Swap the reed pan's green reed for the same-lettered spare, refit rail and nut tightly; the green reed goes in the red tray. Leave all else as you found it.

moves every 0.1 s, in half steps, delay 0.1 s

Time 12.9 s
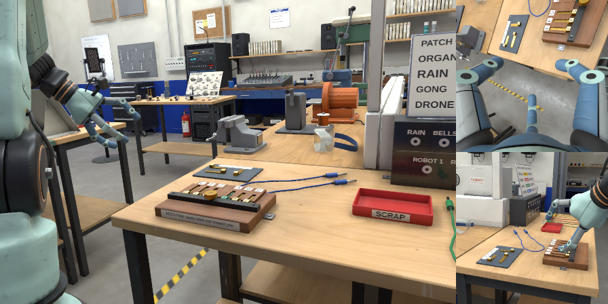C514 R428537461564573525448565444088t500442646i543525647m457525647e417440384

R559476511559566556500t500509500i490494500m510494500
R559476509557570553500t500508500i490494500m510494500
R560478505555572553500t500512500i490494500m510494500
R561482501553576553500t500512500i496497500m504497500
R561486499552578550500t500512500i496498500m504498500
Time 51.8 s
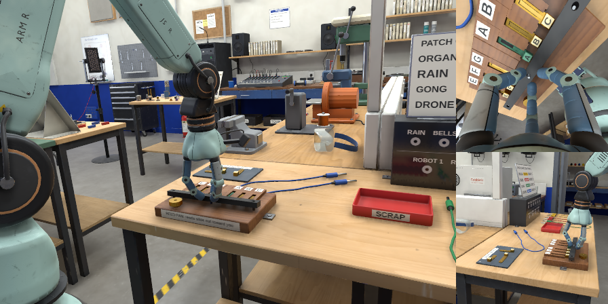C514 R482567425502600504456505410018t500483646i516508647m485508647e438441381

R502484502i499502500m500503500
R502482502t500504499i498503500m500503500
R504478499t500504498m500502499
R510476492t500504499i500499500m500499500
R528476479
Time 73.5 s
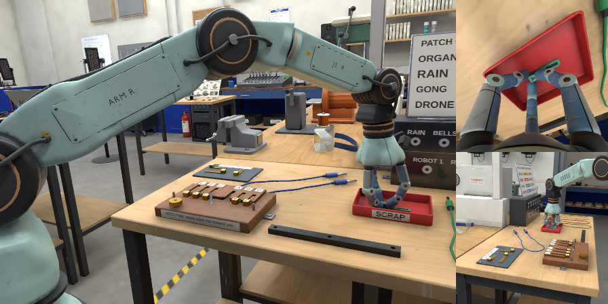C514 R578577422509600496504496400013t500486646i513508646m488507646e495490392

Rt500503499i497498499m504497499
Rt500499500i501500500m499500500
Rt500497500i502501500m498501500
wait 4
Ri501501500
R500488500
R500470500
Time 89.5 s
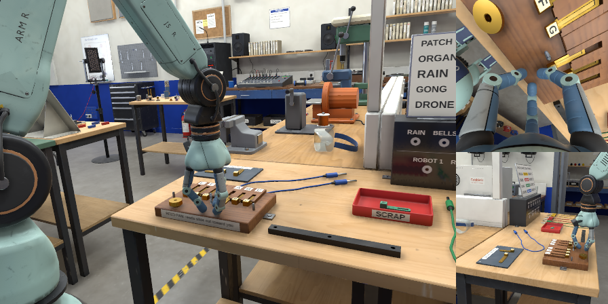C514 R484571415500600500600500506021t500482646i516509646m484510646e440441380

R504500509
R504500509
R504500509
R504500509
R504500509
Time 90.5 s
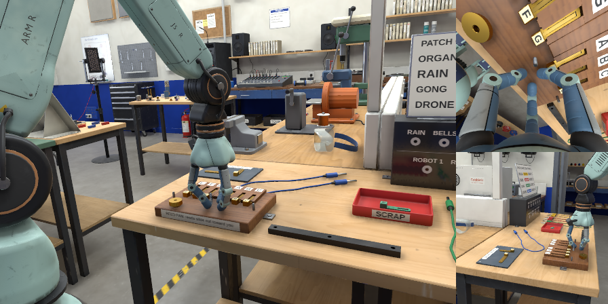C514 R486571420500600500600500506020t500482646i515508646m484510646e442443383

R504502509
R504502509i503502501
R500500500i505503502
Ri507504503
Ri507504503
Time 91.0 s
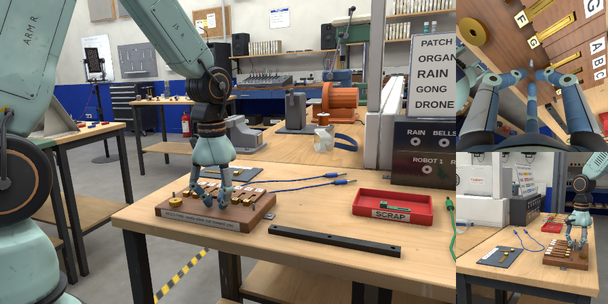C514 R487571421500600500600500506019t500482646i513507645m484510646e442443383

Ri507504503
hold
Ri507505503
Rt500496500i511507503m497502500
R500490498t500491500i518511503m492504500
R499474494i519512503
R510466488500518500500i517510502
R526466480500542500500i504502500
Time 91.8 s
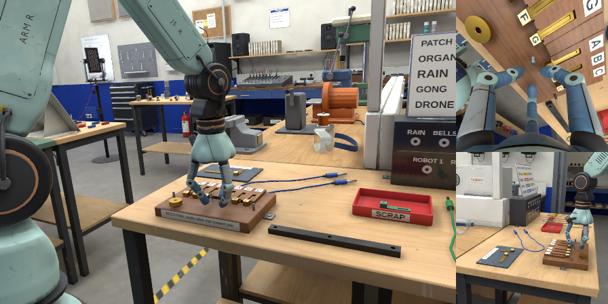C514 R487568420500600500600500506038t500474646i526515648m478513646e441442381

R546474470502568500500i495497499
R562486461502588500500i492495498
R571494456502600500500i494496499
R576500455502602500500
R578504451502604498500
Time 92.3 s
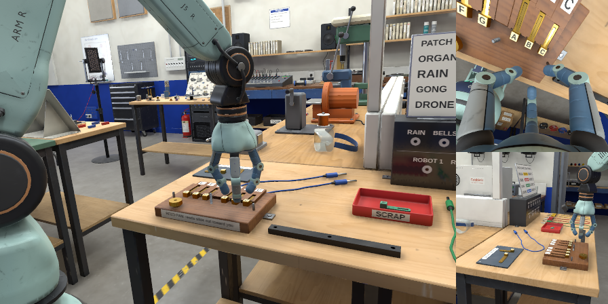C514 R500562411500600502581501442040t500473646i525515647m476514646e443441378

R581506448502604498500
R585508447504602501500
R589510445504602501500
R589510445502592500500
R583510448502574500500
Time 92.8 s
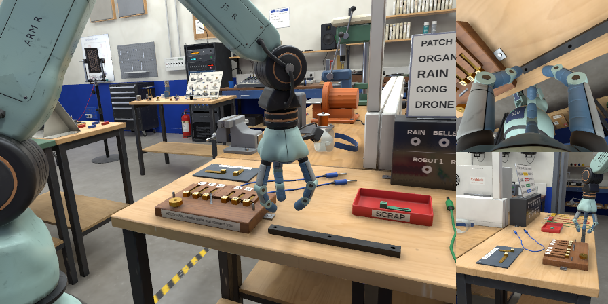C514 R523564397501600504496504400039t500473646i524514647m476514646e457446377

R567510458502550500500
R546508470500526500500
R525504484498510498500
hold
R500500500500500498500
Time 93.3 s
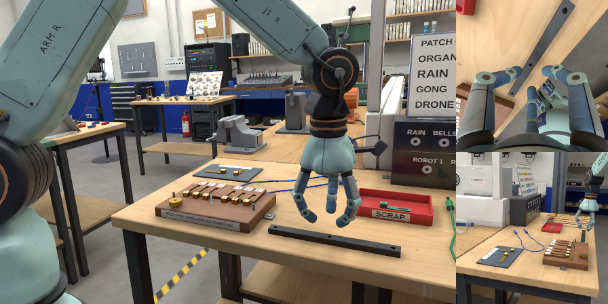C514 R539566387502600504456505411039t500473646i524514647m476514646e468452375

hold
hold
R502516500
R502532502
R502540502
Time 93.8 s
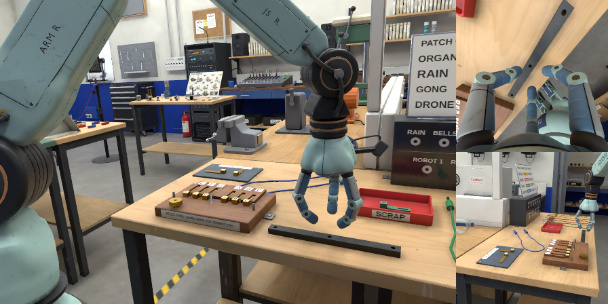C514 R539568387503600505456505411039t500473646i524514647m476514646e468452375

R500540500
R498532500
R500524500
hold
R500504500
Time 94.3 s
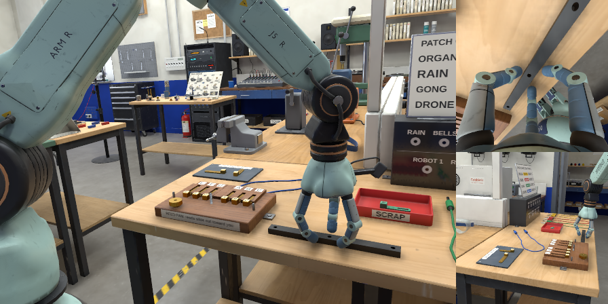C514 R539577388502600504456505411039t500473646i524514647m476514646e473456376

hold
hold
Rt500504501i497498501m503498501
Rt500505501
Rt500507500i497498501
Rt500508498i496498500m504498500
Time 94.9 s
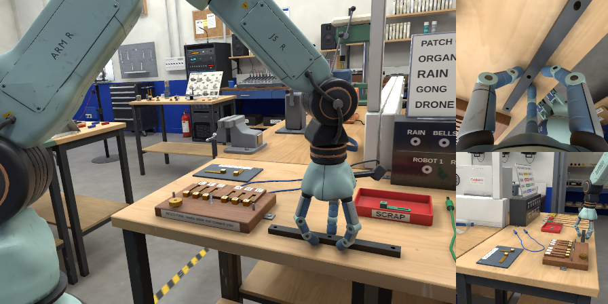C514 R539577388502600504456505411034t500476647i522513648m478513647e473456376

Rt500509498i495497499m504498500
Rt500509498i495497499
Ri496496499m503497500
Rm503495500
Ri498495499m503494499
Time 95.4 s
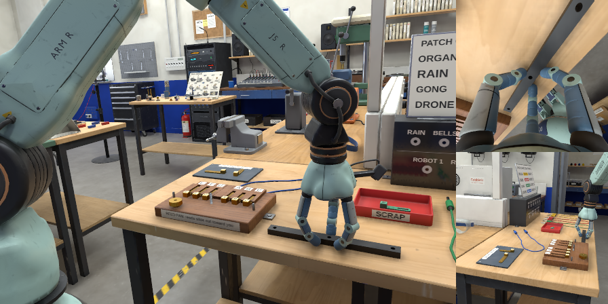C514 R539577388502600504456505411028t500481648i519513648m480513648e473456376

Rm504492498
Rt500507497i499495499
hold
hold
R502498500
R502496500
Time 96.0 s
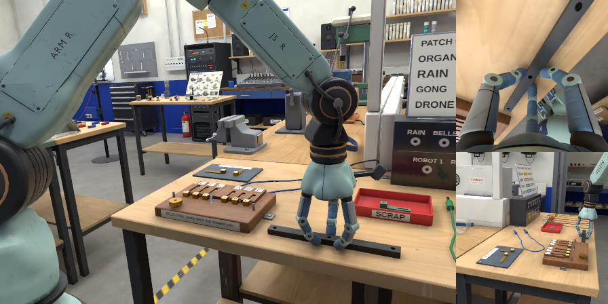C514 R539577388502600504456505411027t500481648i519513648m481512649e473456376

R500492500
R500490500
R500488500
R500488500
R498492500
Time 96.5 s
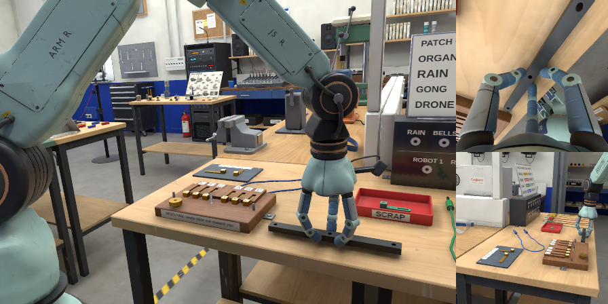C514 R539575388503600505456505411027t500480648i519513648m481512649e472455376

hold
hold
hold
R500482500
R498462502
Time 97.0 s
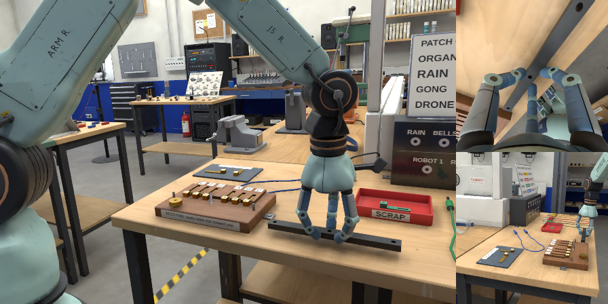C514 R539574388502600504456505411027t500480648i519513648m481512649e472454376

R488450508
R472450519
R444458536500500502500
R423468553
R409478562498498502500
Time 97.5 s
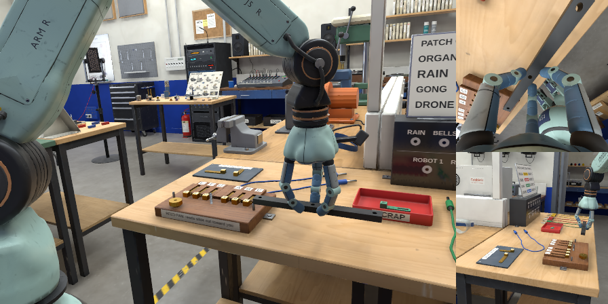C514 R530562394502600504456505411027t500480648i519513648m481512649e462448376

R407486564
R405494564
R404500566
R404506566500500502500
R407508564
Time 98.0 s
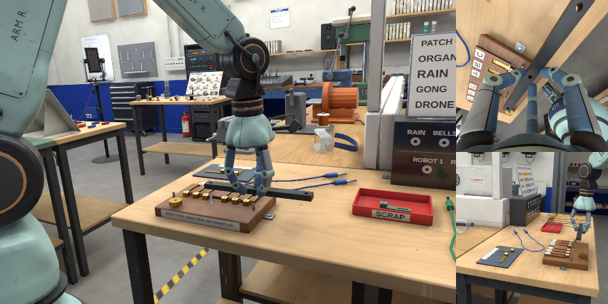C514 R504559411503600503456504410027t500480648i519513648m481512649e444441378

R414512559
R421516552501500504500
R442514540
R460512529
R479508514
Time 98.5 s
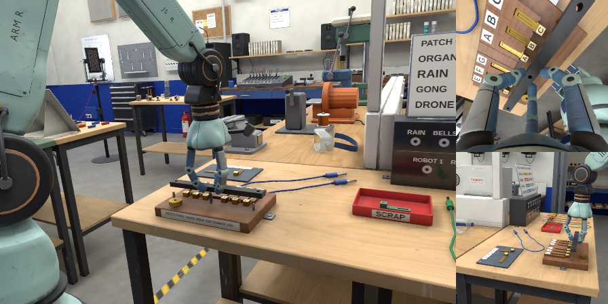C514 R484562424501600502457502410027t500480648i519513648m481512649e437440379

hold
hold
hold
R502500502
hold
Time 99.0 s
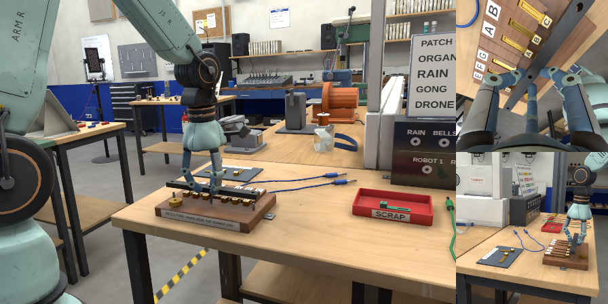C514 R482563426501600502456503410027t500480648i519513648m481512649e437440379

R502502500
hold
R500504500
R500506502
R500508500
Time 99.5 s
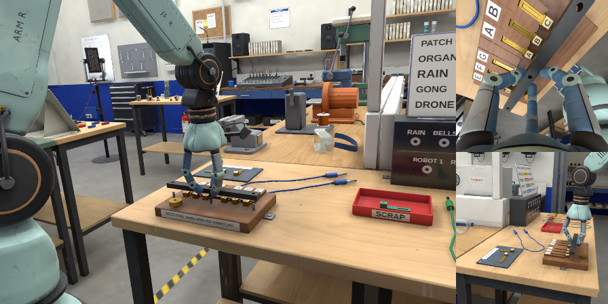C514 R482564426501600502456502410027t500480648i519513648m481512649e437440380

R500508500
R500508500
R500508500
R500508500
hold
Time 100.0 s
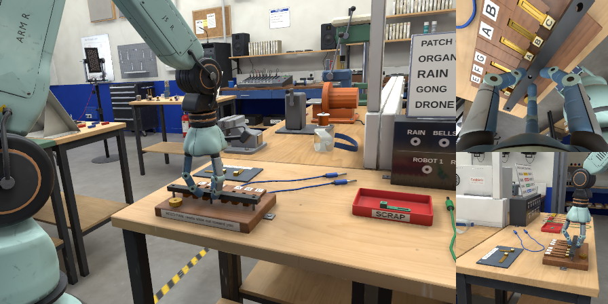C514 R483566426501600502456502410027t500480648i519513648m481512649e438441381

hold
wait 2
R498500500500500498500
R498502500
R498506500
R498508500
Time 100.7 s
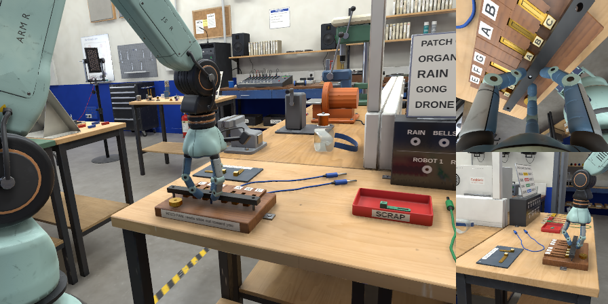C514 R482567426502600503456503410027t500480648i519513648m481512649e438441381

R500510500
R500510500
R500508500
R500508500
R500508500
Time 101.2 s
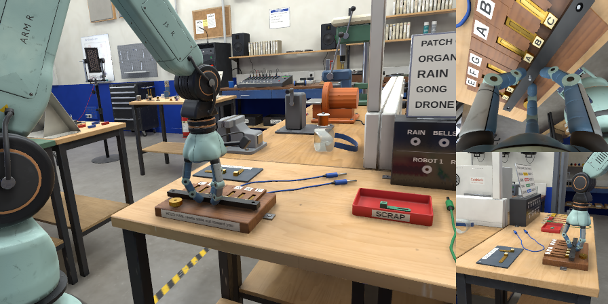C514 R482569426502600503456503410027t500480648i519513648m481512649e439442383

R500510500
R500510500
R500506500
R500500500m502495499
hold
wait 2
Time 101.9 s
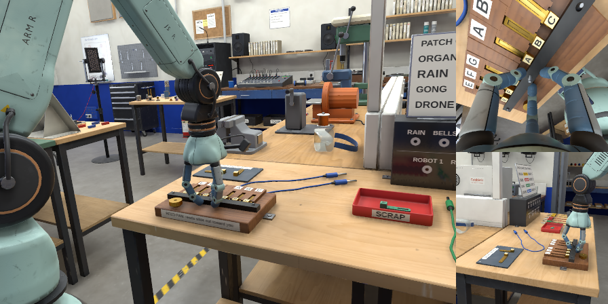C514 R482571426501600503456503410027t500480648i519512648m481512648e440442383

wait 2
Rt500504498i499498499m502497499
Rt500501500i500499500m500499500
Rt500498500i502501500m498501500
Rt500496500i504502500m496502500
Rt500491499i508504499m492504499
Ri506503499m492504499
Rt500493499i503500499m494503498
Ri500499499m499500499
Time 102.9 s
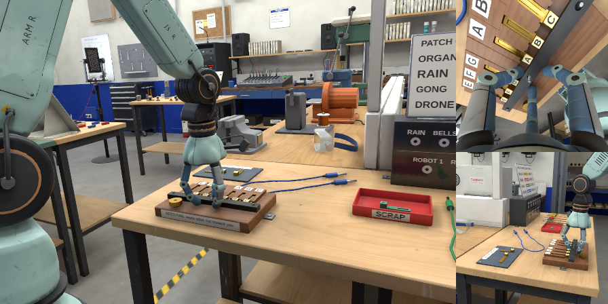C514 R482571426501600503456503410040t500475646i525516647m475515648e440442383

Rt500494501m502499500
Rm502498500
R502492500
R502476500500498500500t500494502
R500468502500486500500
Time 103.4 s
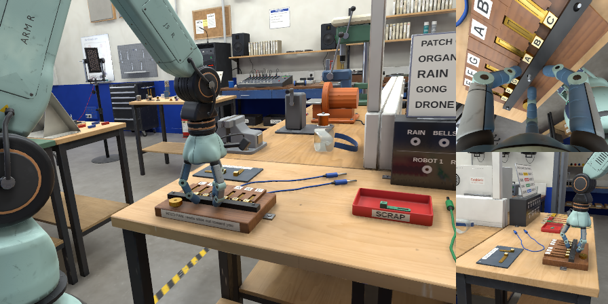C514 R482569426502600503457503410043t500470646i525515646m475514647e440442383

R496474501500462500500t500501500
R492484499498436500500t500503500
R492490499498418498500t500504499
R490492500498406498500t500502500
R488494500496402497500
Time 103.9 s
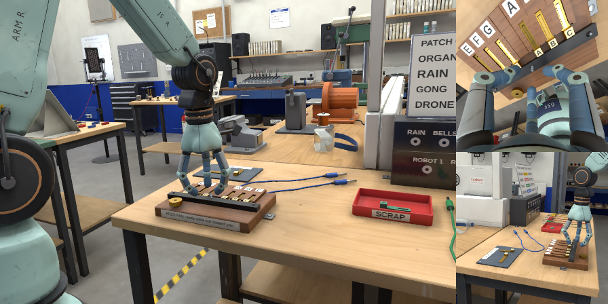C514 R481564426501600503509503400042t500471647i525515646m475514647e436440379

R488496500496402497500
R490498500498402498500
R490498500498402498500
R490496500498400498500
R488496500498400500500
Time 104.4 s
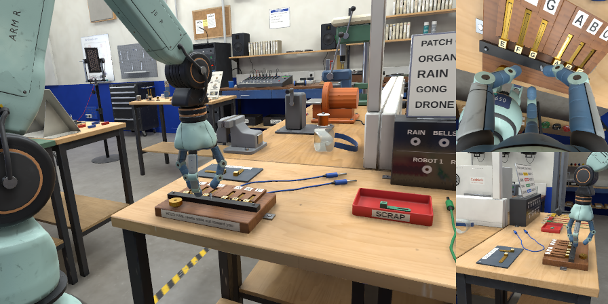C514 R477563426501600502586500449042t500471647i525515646m475514647e435439378

R488498500498402500500
R488500500498400498500
R488498500498402498500
R488498500498402500500
R490498500498402500500
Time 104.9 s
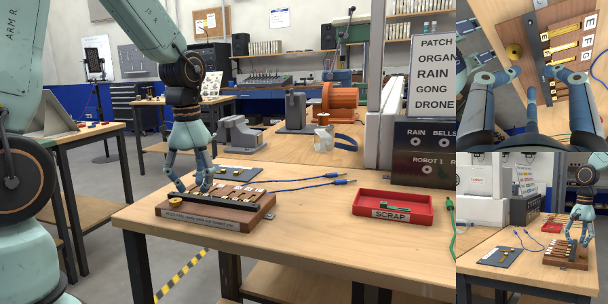C514 R474562425501600501592499539042t500471647i525515646m475514647e433439377

R488500500498400500500
R488500500498400500500
R487498502500400498500
R486498501500402498500
R486500499498402500500
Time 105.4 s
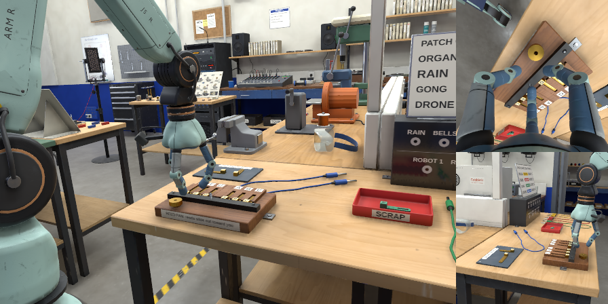C514 R471562426500600501521499598042t500471647i525515646m475514647e432438376

R486500499498402500500
R486500499498400500500
R484500499500400500500
R484500501500404500500
R484500501500414500500
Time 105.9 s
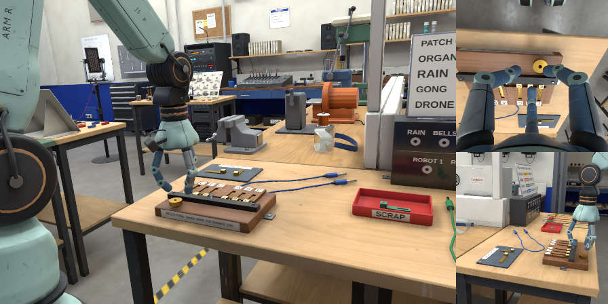C514 R467562425499600501434499575042t500471647i525515646m475514647e430438375

R484500499500426500500
R484500499500446500500
R486500499500466500500
R494500501500486500500
hold
